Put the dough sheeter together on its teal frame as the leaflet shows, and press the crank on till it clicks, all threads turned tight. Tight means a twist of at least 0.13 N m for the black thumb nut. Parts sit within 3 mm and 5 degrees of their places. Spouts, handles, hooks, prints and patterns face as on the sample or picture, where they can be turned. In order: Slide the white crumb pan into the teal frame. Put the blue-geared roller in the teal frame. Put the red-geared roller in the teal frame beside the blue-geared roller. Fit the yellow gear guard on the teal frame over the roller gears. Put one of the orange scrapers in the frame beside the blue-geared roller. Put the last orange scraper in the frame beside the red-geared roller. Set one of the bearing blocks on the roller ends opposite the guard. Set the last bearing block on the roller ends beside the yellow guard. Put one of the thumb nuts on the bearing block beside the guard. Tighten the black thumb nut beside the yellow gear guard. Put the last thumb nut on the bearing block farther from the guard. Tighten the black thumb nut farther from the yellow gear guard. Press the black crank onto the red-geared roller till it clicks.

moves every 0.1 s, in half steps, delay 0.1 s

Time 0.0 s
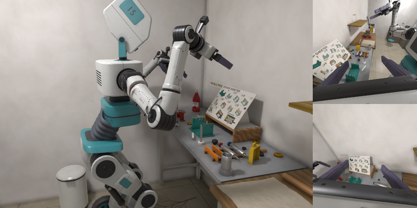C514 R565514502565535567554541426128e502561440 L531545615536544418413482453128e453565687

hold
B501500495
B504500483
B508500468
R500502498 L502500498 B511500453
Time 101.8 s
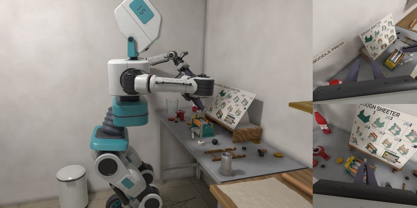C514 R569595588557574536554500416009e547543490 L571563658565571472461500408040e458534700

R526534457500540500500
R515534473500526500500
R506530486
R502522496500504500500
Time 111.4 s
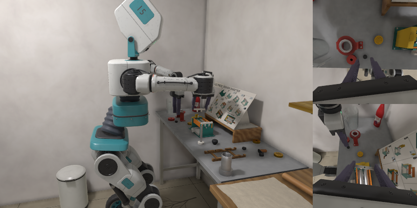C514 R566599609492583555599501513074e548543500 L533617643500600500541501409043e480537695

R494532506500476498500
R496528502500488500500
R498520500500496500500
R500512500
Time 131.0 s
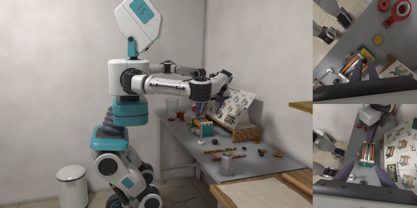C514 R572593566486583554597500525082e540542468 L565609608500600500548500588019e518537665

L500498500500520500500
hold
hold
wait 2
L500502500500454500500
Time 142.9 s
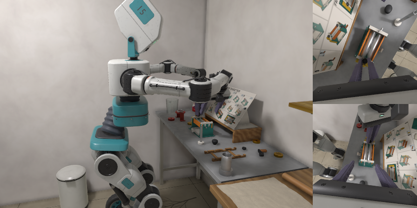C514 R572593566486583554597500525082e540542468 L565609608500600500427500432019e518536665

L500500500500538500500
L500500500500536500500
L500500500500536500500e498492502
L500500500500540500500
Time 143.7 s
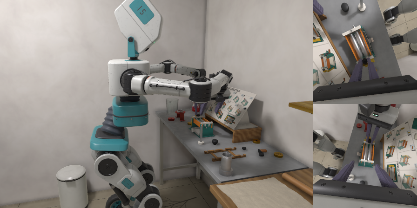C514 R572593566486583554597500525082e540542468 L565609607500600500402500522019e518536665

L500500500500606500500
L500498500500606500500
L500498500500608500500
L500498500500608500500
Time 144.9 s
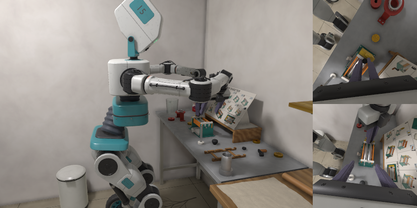C514 R572593566486583554597500525082e540542468 L565609607500600500552500585019e518538665

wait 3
L500496500
hold
hold
L500496500500500500510
L500496500500500500507
hold
hold
L500502500500474500500
L500502500500428500500
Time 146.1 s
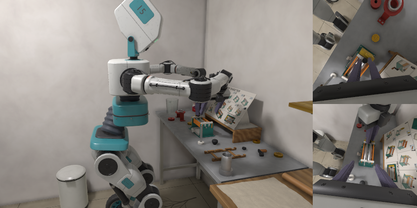C514 R572593566486583554597500525082e540542468 L565608607500600500552500585026e518537665

L498502500500396500500e498492502
L500500500500386500500
L500498500500384500500
L500500500498384500500
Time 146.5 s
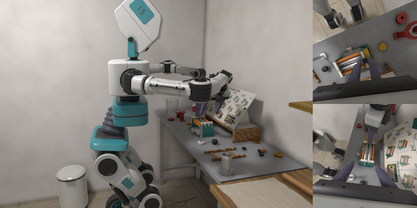C514 R572593566486583554597500525082e540542468 L565609608500600500487500599026e517536665

L500500500498384500500
L498500500500384502500
L498500500500384502500
L500500500500384500500e500496500
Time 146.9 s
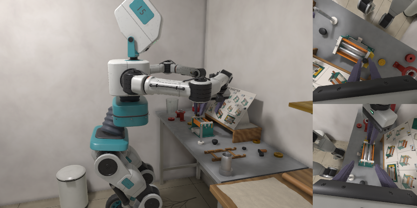C514 R572593566486583554597500525082e540542468 L565608608500600500415500553026e517536665

L500500500500384500500
L500500500500384500500
L500502500500384500500
L500500500500384500500e498492502
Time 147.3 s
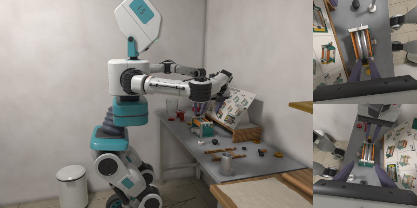C514 R572593566486583554597500525082e540542468 L565608607500600500405500469026e517536665

L500500500500384500500
L502500500500384500500
L500500500500384500500
L500500500500384500500
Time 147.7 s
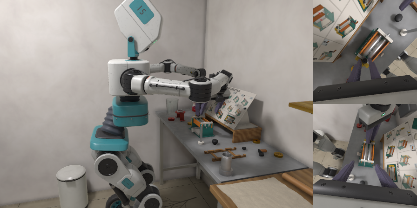C514 R572593566486583554597500525082e540542468 L565609608500600500463500407026e517535665

L500500500500384500500
L500500500500384500500e502490496
L500500500500384500500
L500500500500384500500
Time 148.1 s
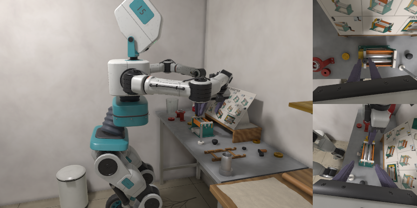C514 R572593566486583554597500525082e540542468 L565609607500600500548500412026e517534665

L500500500500384500500
L500500500500384500500
L500498500500384502474
L500500500500384502500
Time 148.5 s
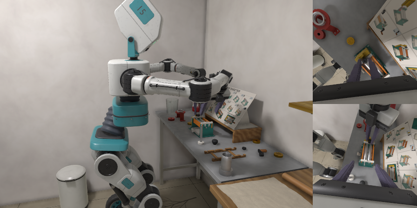C514 R572593566486583554597500525082e540542468 L565609607500600500598499481026e517533665

L500500500500410500500
L500500500500458500500
L500500500500490500500
hold
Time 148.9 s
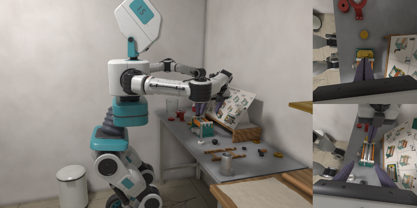C514 R572593566486583554597500525082e540542468 L565608607500600500591500542000e517533665

L500502500
hold
hold
L500502500500500500526
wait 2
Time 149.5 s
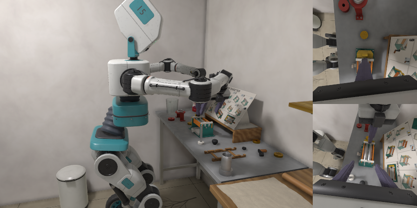C514 R572593566486583554597500525082e540542468 L565608607500600500591500542006e517533665

hold
hold
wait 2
L500502500
hold
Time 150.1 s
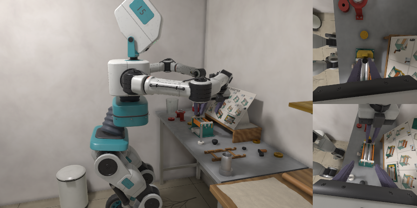C514 R572593566486583554597500525082e540542468 L565609607500600500591500542026e517533665

hold
L500500500500500500474
hold
hold
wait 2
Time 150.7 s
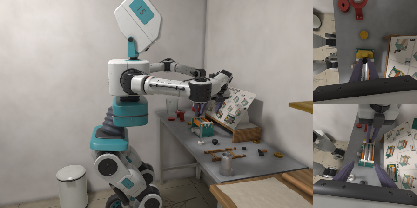C514 R572593566486583554597500525082e540542468 L565609608500600500591500542020e517533665

hold
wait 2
L500498500500544500500e498494502
L500498500500588500500
L500498500500602500500
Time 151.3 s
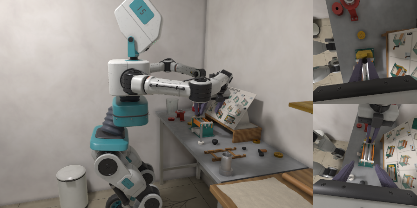C514 R572593566486583554597500525082e540542468 L565609608500600500598500520019e517533665

L500498500500604500500
L500498500500604500500
L500498500500604498500
L500498500500604498500
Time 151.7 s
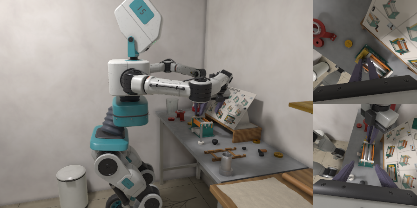C514 R572593566486583554597500525082e540542468 L565609608500600500578500437019e518534665

L500498500500600500500
L500498500500576500500
L500498500500548500500
L500498500500536500500e498494502
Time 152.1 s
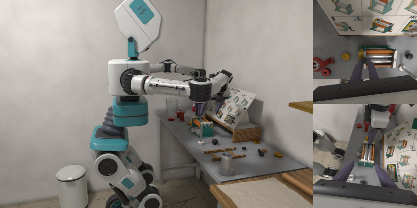C514 R572593566486583554597500525082e540542468 L565609608500600500534500406019e518535665

L500498500500534500500
L500498500500534500500
L500498500500534500500
L500498500500534500500
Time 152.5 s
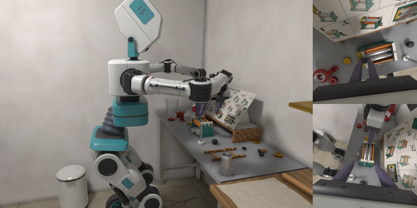C514 R572593566486583554597500525082e540542468 L565609607500600500505500400019e518535665

L500498500500534500500
L500498500500534500500
L500498500500534500500
L500498500500534500500
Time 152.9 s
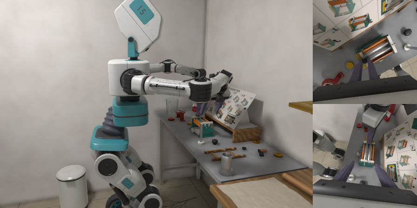C514 R572593566486583554597500525082e540542468 L565609607500600500482500402019e518535665

L500498500500538500500
L500498500500562500500
L500498500500590500500
L500498500500602500500
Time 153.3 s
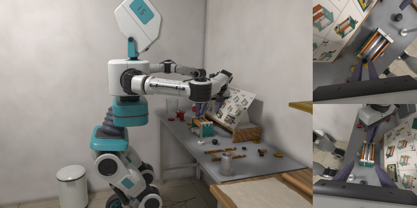C514 R572593566486583554597500525082e540542468 L565609607500600500445500417019e518536665

L500498500500604498500
L500498500500604500500e498494502
L500498500500604500500
L500498500500604500500
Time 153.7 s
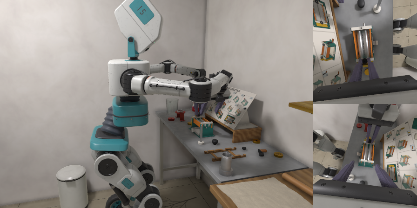C514 R572593566486583554597500525082e540542468 L565609607500600500402500480019e517536665

L500498500500604500500
L500498500500604500500
L500498500500604500500
L500498500500604500500
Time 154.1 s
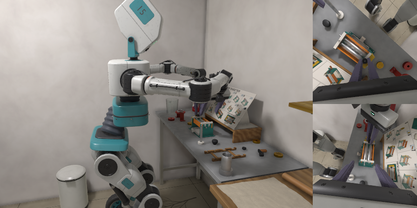C514 R572593566486583554597500525082e540542468 L565609607500600500423500563019e517537665

L500498500500604500500
L500498500500604500500
L500498500500604500500e498494502
L500498500500604500500
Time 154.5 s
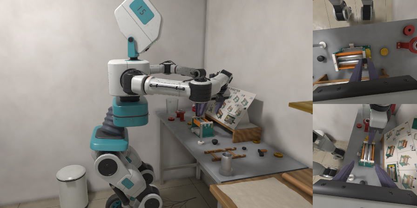C514 R572593566486583554597500525082e540542468 L565609607500600500481500598019e517537666

L500498500500604500500
L500498500500604498500
L500498500500596498500
L500498500500560500500
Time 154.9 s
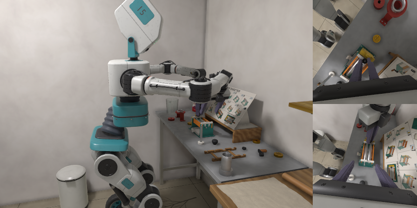C514 R572593566486583554597500525082e540542468 L565609607500600500555500583019e517537666

L500498500500522500500
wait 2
L500496500500500500510
L500496500500500500507
hold
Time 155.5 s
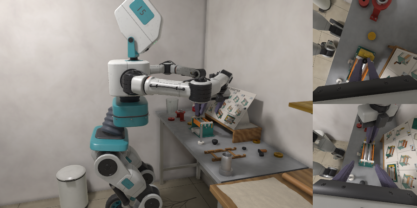C514 R572593566486583554597500525082e540542468 L565609608500600500569500572019e517538666

hold
L498498500500492500500
L500500500500450500500
L500502500500406500500
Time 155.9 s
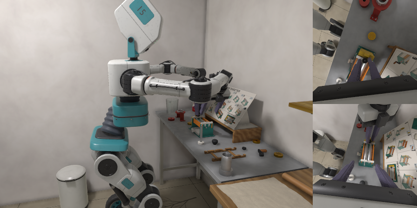C514 R572593566486583554597500525082e540542468 L565608607500600500564500577026e517537666

L500502500500386502500e500496500
L500500500500382502500
L500500500500380500500
L498502500500380500500
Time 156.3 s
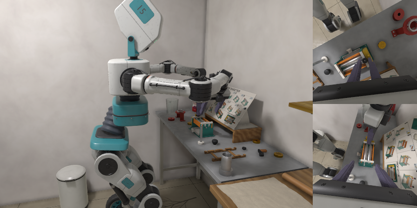C514 R572593566486583554597500525082e540541468 L565608607500600500496500600026e518537665

L500500500500382500500e498494502
L500500500500382500500
L500498500500380500500
L500500500500380500500
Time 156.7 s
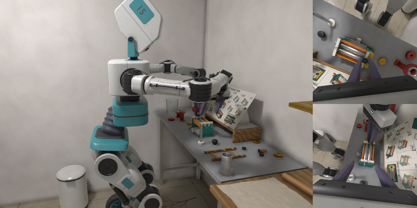C514 R572593566486583554597500525082e540542468 L565609607500600500413500549026e517536665

L500500500500382500500
L500500500498382500500e500494500
L500500500498382500500
L500500500500390500500
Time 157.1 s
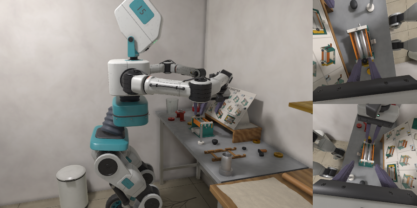C514 R572593566486583554597500525082e540542468 L565609607500600500407500462026e517535666

L500502500500430500500
L500502500500474500474
hold
hold
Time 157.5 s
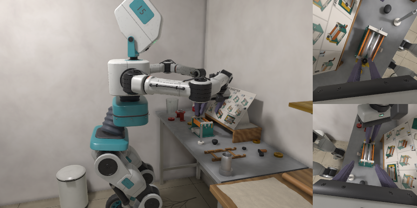C514 R572593566486583554597500525082e540542468 L565609607500600500431500427026e517535665

hold
hold
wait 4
L500502498
hold
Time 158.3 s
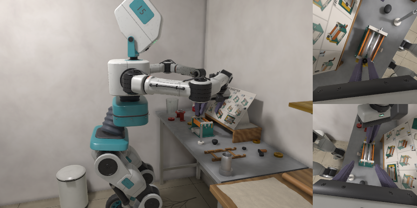C514 R572593566486583554597500525082e540542468 L565609608500600500431500428019e517535665

hold
L500502500500544500500
L500500500500588500500
L500500498500602500500
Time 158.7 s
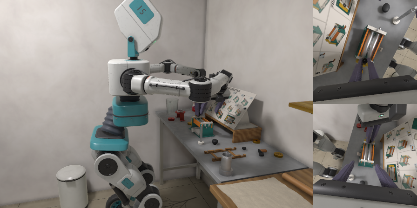C514 R572593566486583554597500525082e540542468 L565609608500600500422500437019e517536665

L500500498500604500500
L500500498500604500500
L500500498498604500500e500498500
L500500498498604500500
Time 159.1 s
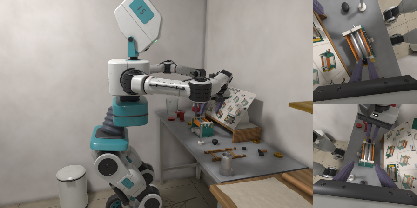C514 R572593566486583554597500525082e540542468 L565609608500600500401500510019e518537665

L500500500500604500500
L500500500500604500500
L500500500500604500500
L500500500500606500500
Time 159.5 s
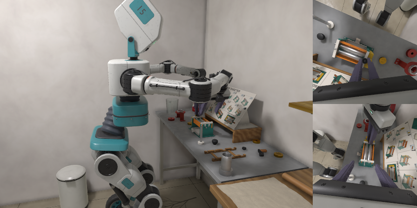C514 R572593566486583554597500525082e540542468 L565609607500600500444500583019e517537666

L500500500500606500500
L500500500500606500500
L498500500500604500500e500498500
L500500500500606498500
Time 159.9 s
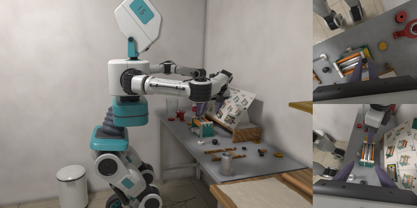C514 R572593566486583554597500525082e540542468 L565609607500600500510500600019e518538665

L500502500500600500500
L498508502500560500500
L500504500500520500500
L500500500500500500500
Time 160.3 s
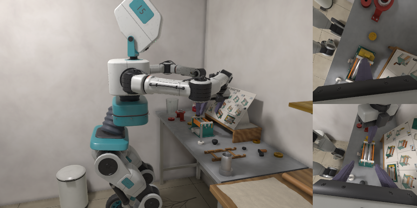C514 R572593566486583554597500525082e540542468 L565609607500600499568500573000e517537666

hold
hold
hold
hold
L500500500500498500526
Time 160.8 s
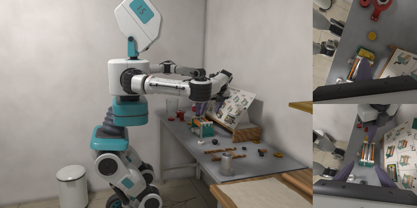C514 R572593566486583554597500525082e540542468 L565609607500600499569500573000e517537666

hold
L500500500500500500500
hold
hold
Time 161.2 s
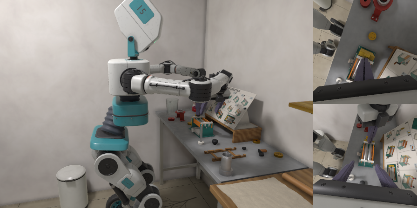C514 R572593566486583554597500525082e540542468 L565609607500600499568500573013e517537666

hold
L500500500500498500500
L502500500500466500500
L502500500500418500500
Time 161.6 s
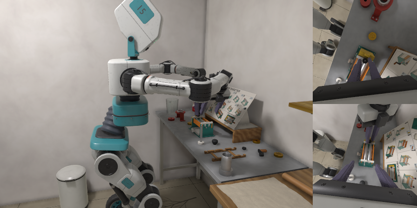C514 R572593566486583554597500525082e540542468 L565609607500600499565500576026e517537666

L500500500500390502500
L500500500500384502500
L502502500500384500500
L502502500500384500500
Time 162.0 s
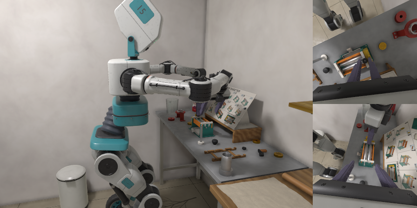C514 R572593566486583554597500525082e540542468 L565609607500600500480500598026e517538666

L500500500500384500500e500496500
L500500500500382500500
L500500500498382500500
L498500500498384502500
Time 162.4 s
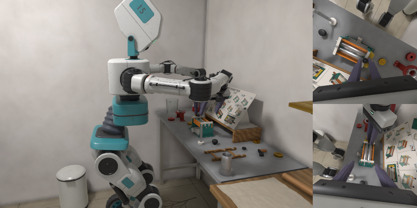C514 R572593566486583554597500525082e540541468 L565609607500600500417501556026e517537665

Re500502500 L500500500500384502500e500494500
L500500500500384502500
L500500500500384500500
L500500500500384500500
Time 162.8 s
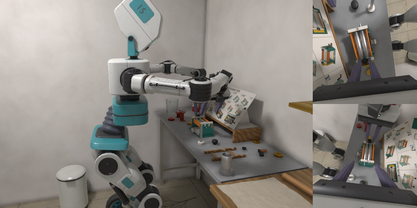C514 R572593566486583554597500525082e540542468 L565609607500600499404500472026e517537665

L500504500500418500500
L500510500500466500474
L500512500500492500500
hold
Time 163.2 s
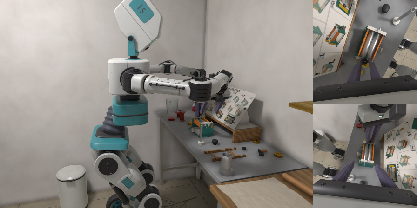C514 R572593566486583554597500525082e540542468 L566609607501600499428500430024e517537666

hold
hold
hold
L500510502500534500500
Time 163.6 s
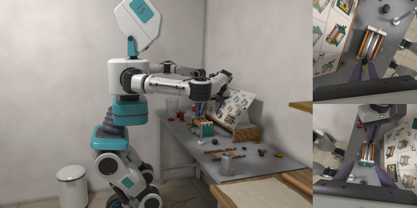C514 R572593566486583554597500525082e540542468 L565609607501600499428500430019e517537666

L500510502500562500500
L500510502500550500500
hold
hold
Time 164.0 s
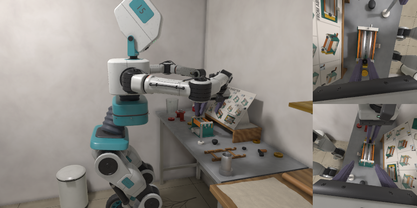C514 R572593566486583554597500525082e540542468 L565609607501600499411500453019e517538666

hold
L500508504502510502500
L500508504502542500500
L500508504502570500500
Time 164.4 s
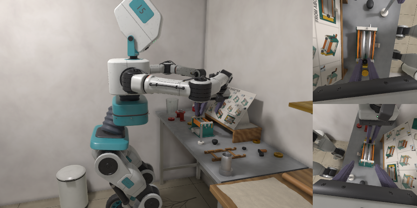C514 R572593566486583554597500525082e540542468 L565609607500600499409500459019e517538666

L500508504500554500500
L500508502500524500500
hold
hold
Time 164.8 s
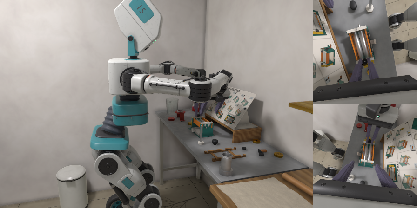C514 R572593566486583554597500525082e540542468 L565609607500600499401500486019e517538666

L500500500500500500500
hold
hold
hold
L500500500500500500510
L500500500500500500507
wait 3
